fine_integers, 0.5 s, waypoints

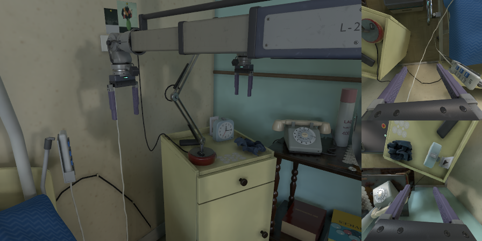R 667 -423 1027, 0 -1 -100, 100 -10 0, 62. L 793 170 1027, 0 0 -100, 0 100 0, 80. Camera 82 632 1243, 66 -69 -28, -73 -69 -2
66740,-42297,102720,23236,21083,-113,6200,79307,16957,102729,0,-31403,-24,8000

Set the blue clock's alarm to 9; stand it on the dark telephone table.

69888,-36648,102686,26250,17263,-68,6200,79321,16974,102723,0,-31410,-11,8000
